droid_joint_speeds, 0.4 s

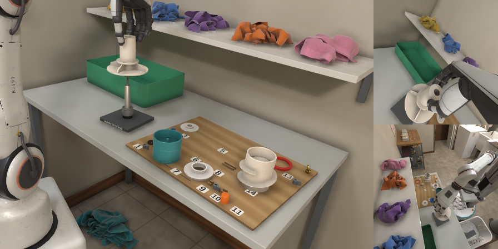R joints -38 2 84 -20 66 -16, 517 380 326, 1 0 -100, 81 59 1, 47, tips 22 34 176, 30 102 178, 5 103 178, -18 97 173, -39 101 155. Torso joints 373. Base. Camera 19 -666 572, 54 71 -44, 82 -57 8

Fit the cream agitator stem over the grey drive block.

[0.00, -0.03, 0.31, 0.10, -0.34, 0.12, 0.76, 0.000, 0.000, 0.000, 0.000, 0.000, 0.000, 0.000, 0.000, 0.000, 0.000, 0.000, 0.000, 0.000, 0.000, 0.000, 0.000, 0.000, 0.000, 0.000]
